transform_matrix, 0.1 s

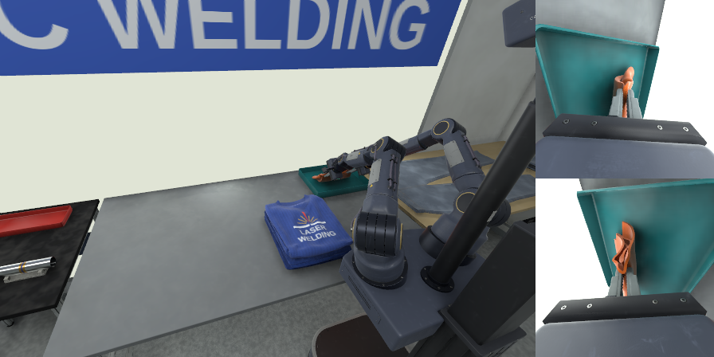R 714 -198 893, 65 30 -70, -74 0 -68, 7. L 715 -51 892, 68 0 -73, 73 0 68, 7. Base. Camera -304 653 1614, 80 -28 -54, -31 -95 3
right matrix: 0.203 -0.735 0.647 0.714 -0.955 -0.002 0.297 -0.198 -0.217 -0.678 -0.702 0.893; gripper: 0.007
left matrix: -0.005 0.733 0.681 0.715 1.000 0.003 0.004 -0.051 0.001 0.681 -0.733 0.892; gripper: 0.007
base: 0.000 0.000 0.000

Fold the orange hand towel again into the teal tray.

right matrix: 0.197 -0.752 0.629 0.708 -0.956 -0.005 0.294 -0.198 -0.218 -0.659 -0.720 0.888; gripper: 0.004
left matrix: -0.005 0.745 0.667 0.708 1.000 0.007 0.000 -0.050 -0.005 0.667 -0.745 0.887; gripper: 0.005
